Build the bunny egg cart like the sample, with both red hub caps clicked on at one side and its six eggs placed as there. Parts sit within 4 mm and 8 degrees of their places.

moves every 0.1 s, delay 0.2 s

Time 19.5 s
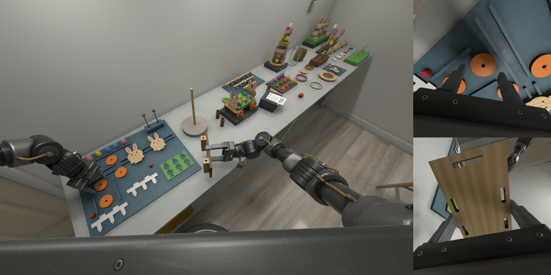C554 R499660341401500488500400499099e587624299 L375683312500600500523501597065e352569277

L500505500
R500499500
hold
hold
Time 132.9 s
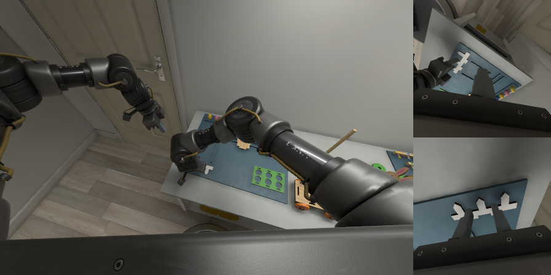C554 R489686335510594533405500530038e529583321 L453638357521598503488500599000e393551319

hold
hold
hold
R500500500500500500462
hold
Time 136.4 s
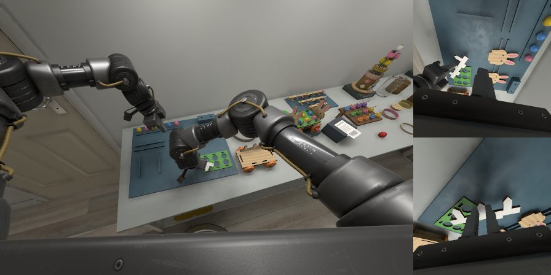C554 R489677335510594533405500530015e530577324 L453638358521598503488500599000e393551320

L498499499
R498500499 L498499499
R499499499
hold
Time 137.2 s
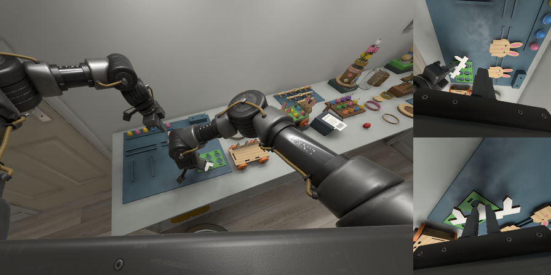C554 R489677335510594533405500530015e530577323 L453638357521598503488500599000e393551319

R510496500500509507500
R521492500500519514500
R533489501500528520500
R536488500500531523500
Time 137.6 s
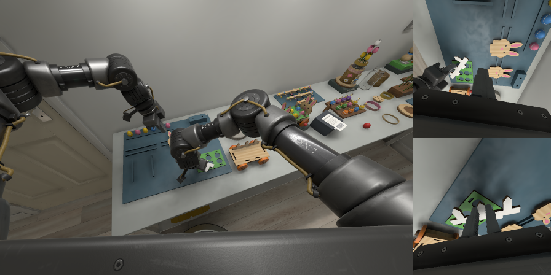C554 R493676335507594532409493540015e538577326 L453638357521598503488500599000e394551320

R538487500500532524500
R537486500500533525500
R536486501500533524500
R537485502500533524500
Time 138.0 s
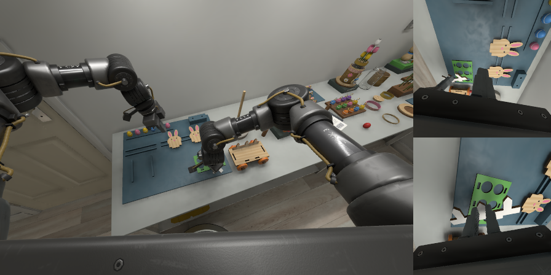C554 R506671335490594533440468573015e565578330 L453638357521598503488500599000e393551319

R538485502500533525500
R539486502500533525500
R539487502500533525500
R538488502500533524500
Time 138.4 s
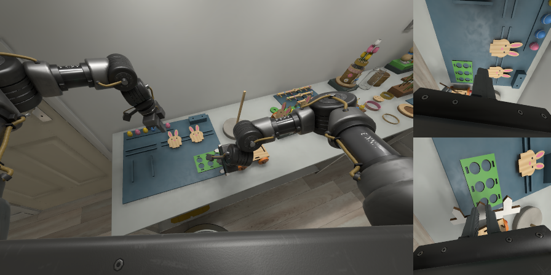C554 R521665336476588540490457590015e595581324 L453638357521598503488500599000e393551319

R538491502500533525500
R538494503500533525500
R540496503501533525500
R541496503501533524500e546518441
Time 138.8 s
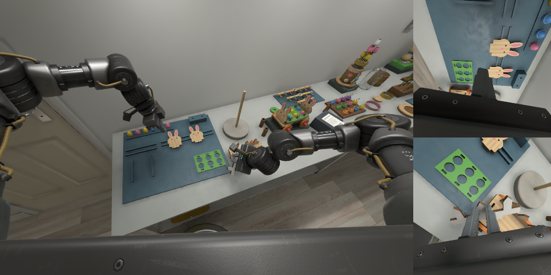C554 R535661337469580552543463582015e622588307 L453638357521598503488500599000e393551319

R541496503501533524500
R540497505501532524500
R536502507503530523500
R531507510504527521500
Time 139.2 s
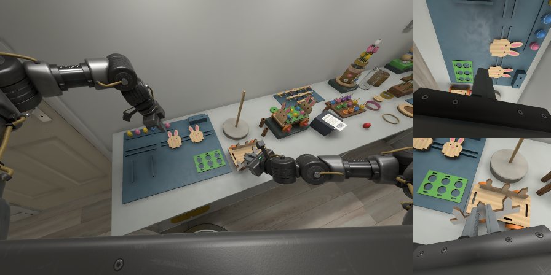C554 R551660338471570565583484554015e637593286 L453638357521598503488500599000e393551319

R519514513506518515500
R507517514508508508500
R498514510506502503500
hold
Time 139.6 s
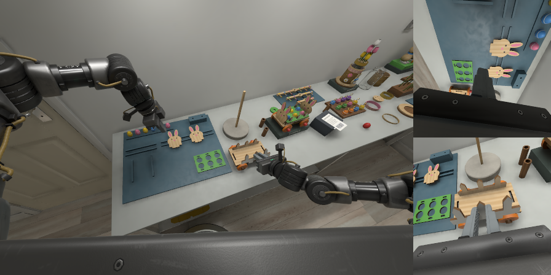C554 R560664342476560577595500530015e638601277 L453638357521598503488500599000e393551320

R498501501
hold
hold
R499501501
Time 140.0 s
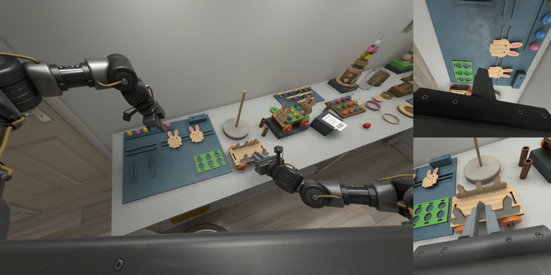C554 R559666343476557578596500529015e637603276 L453638357521598503488500599000e393551319

R498502502
R497504504
R497504504
R497505504
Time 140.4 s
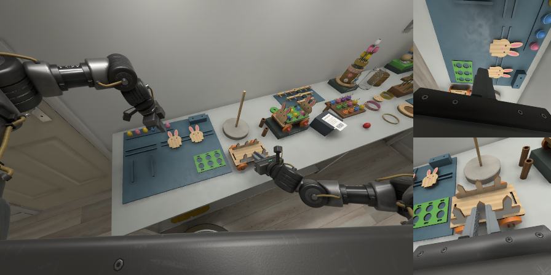C554 R559667344476558578596500530015e636604277 L453638357521598503488500599000e393551319

R498504504
R499503504501500500500
R499502503503500501500
R499502500506500502500
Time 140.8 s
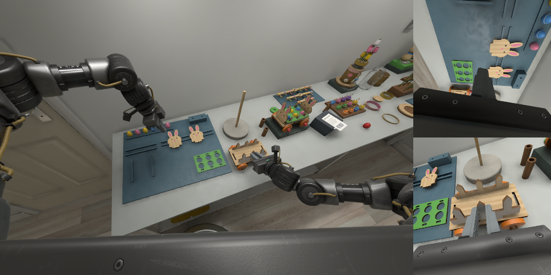C554 R558668346476557578596500530015e635605278 L453638357521598503488500599000e393551319

R500502498510500503500
R501502496512500503500e494514490
R501501496511500503500e494513491
R502501496510500503500
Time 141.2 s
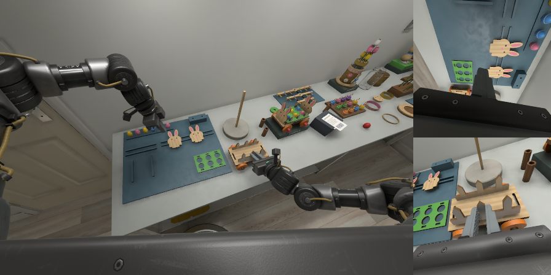C554 R558669345474548584595500530015e633609275 L453638357521598503488500599000e393551319

R501502496510500503500
R501503497508500503500
R501504498
hold
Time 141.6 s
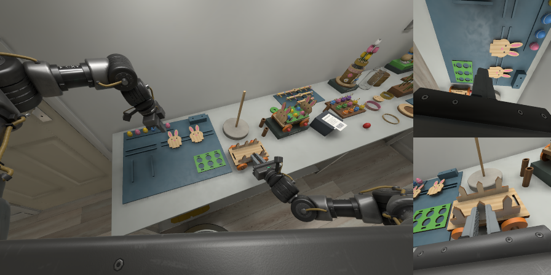C554 R558670344472535589595500530015e630614271 L453638357521598503488500599000e393551319

R499502500
hold
hold
hold
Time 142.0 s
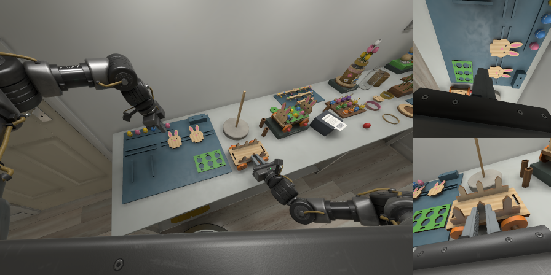C554 R559671344472534590595500530015e630615271 L453638357521598503488500599000e393551319

hold
R500500500500500500515
hold
hold
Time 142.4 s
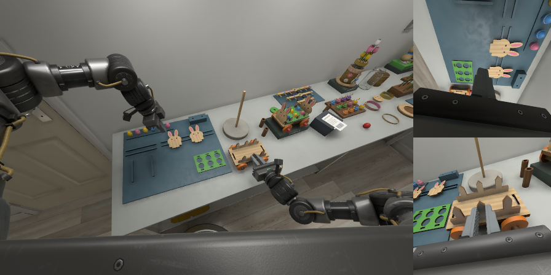C554 R558671344472534590595500530019e630615271 L453638357521598503488500599000e393551319

R500500500
R501499498
R503492492
R505483485
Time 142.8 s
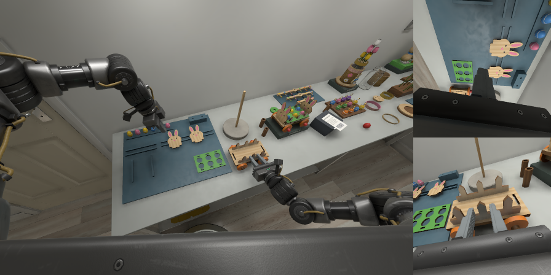C554 R559671344472534590595500530030e630615271 L453638357521598503488500599000e393551319

R506473480
R506466480
R505467484
R503473490
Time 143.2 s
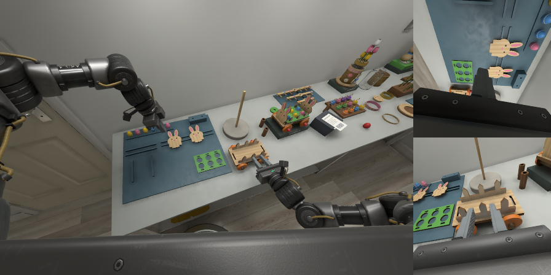C554 R561662337472535590595500530030e635611267 L453638357521598503488500599000e393551319

R502485495
R501494498
hold
hold
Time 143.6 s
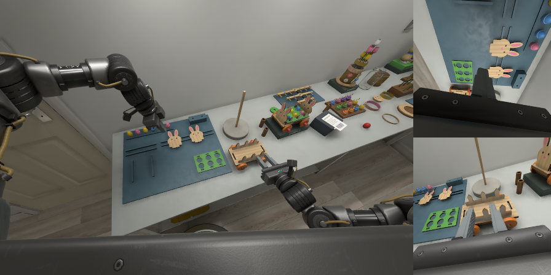C554 R562654334472535590595500530030e638608265 L453638357521598503488500599000e393551319

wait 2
B500500495
B500500486
B500500474
L502499500 B500500464
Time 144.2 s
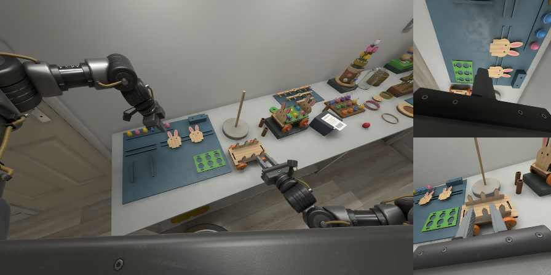C554 R562654334472534590595500530030e638608265 L453638357521598503488500599000e393551319

B500500455
R501500499 B500500446
R501499499 L501500500 B500500437
B500500431
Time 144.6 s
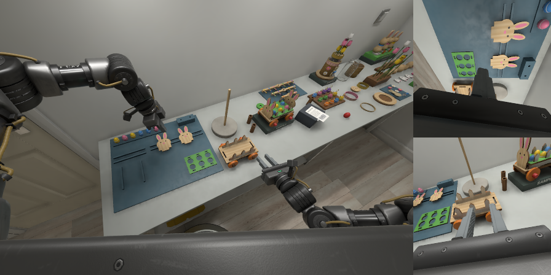C554 R562655334472534590595500530030e638608265 L453638357521598503488500599000e393551319

B500500426
L501500500 B500500420
B500500417
R501500499 B500500414
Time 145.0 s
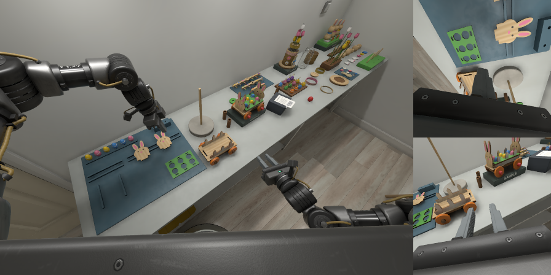C554 R562654334472534590595500530030e638608265 L453638358521598503488500599000e393551320

B500500415
B500500414
B500500417
R499500500 B500500419
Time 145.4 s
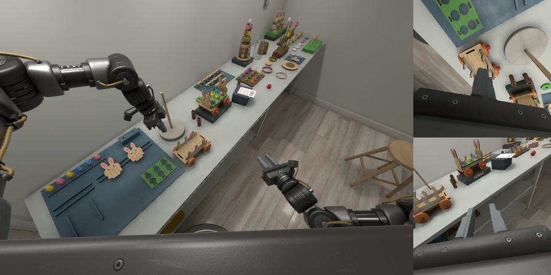C554 R562654334472534590595500530030e638608264 L454638358521598503488500599000e393551320

B500500425
B500500431
B500500439
B500500446
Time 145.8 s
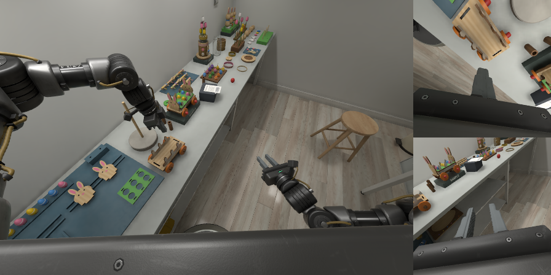C554 R562655334472534590595500530030e638608264 L453638358521598503488500599000e393551320

B500500454
R499500500 L498500500 B500500464
B500500475
R498499501 L498500499 B500500485
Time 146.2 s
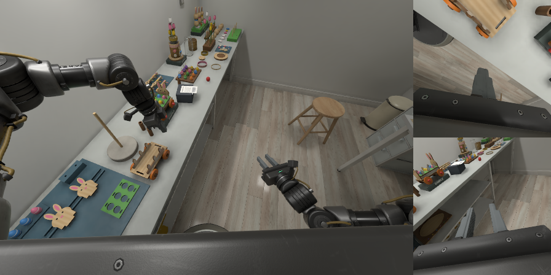C554 R562655334472534590595500530030e638608265 L453638358521598503488500599000e393551320

R498499501 L498500499
hold
hold
hold
